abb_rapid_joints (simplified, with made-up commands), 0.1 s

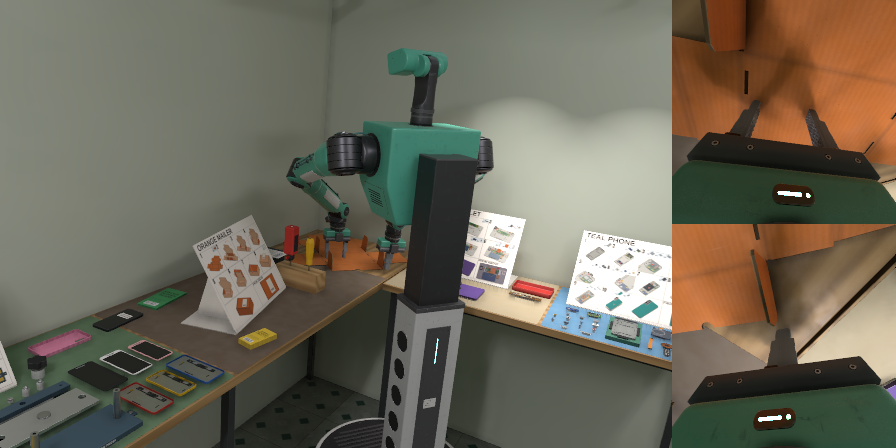R joints 72 36 -121 108 53 -55 95, 440 -156 24, 8 5 -100, -12 -99 -6, 0. L joints 72 2 -117 54 91 -57 49, 639 -5 15, 0 0 -100, -12 -99 0, 68. Torso joints 842. Base. Camera -1492 966 801, 88 -40 -26, -39 -92 7
T_ROB_R: MoveAbsJ [71.6,36.1,-120.7,108.2,53.3,-54.7,95.3], v10, fine, tool0;
T_ROB_R: g_MoveTo 0.0;
T_ROB_L: MoveAbsJ [72.3,1.6,-117.3,53.8,91.3,-57.4,49.3], v10, fine, tool0;
T_ROB_L: g_MoveTo 67.8;
Set_torso [842.5];
Set_base [0.0,0.0,0.0];

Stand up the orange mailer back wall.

T_ROB_R: MoveAbsJ [71.7,36.1,-120.6,107.9,53.8,-54.6,94.9], v20, fine, tool0;
T_ROB_L: MoveAbsJ [70.7,1.0,-117.5,51.5,91.2,-56.5,48.0], v100, fine, tool0;
Set_torso [841.2];
